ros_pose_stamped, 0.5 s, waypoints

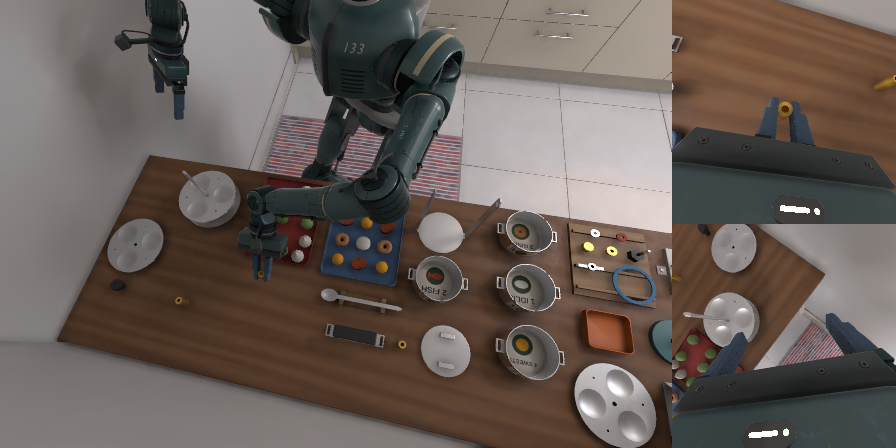R 448 -293 244, 50 -8 -86, -18 -98 -1, 110. L 602 162 58, 62 35 -71, 50 -87 0, 17. Base. Camera 568 455 833, -24 -29 -93, -67 74 -6
right_pose: {position: {x: 0.4482, y: -0.2934, z: 0.2437}, orientation: {x: 0.961, y: -0.088, z: 0.263, w: 0.017}}
right_gripper: {position: 0.1100}
left_pose: {position: {x: 0.6019, y: 0.1616, z: 0.0580}, orientation: {x: -0.893, y: -0.237, z: -0.371, w: 0.098}}
left_gripper: {position: 0.0165}
base: {forward: 0.0000, left: 0.0000, turn_left: 0.000}

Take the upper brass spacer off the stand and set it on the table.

right_pose: {position: {x: 0.4484, y: -0.2937, z: 0.2438}, orientation: {x: 0.961, y: -0.088, z: 0.263, w: 0.017}}
left_pose: {position: {x: 0.6023, y: 0.1608, z: 0.0417}, orientation: {x: -0.893, y: -0.236, z: -0.371, w: 0.097}}
left_gripper: {position: 0.0097}
base: {forward: 0.0006, left: 0.0003, turn_left: 0.000}
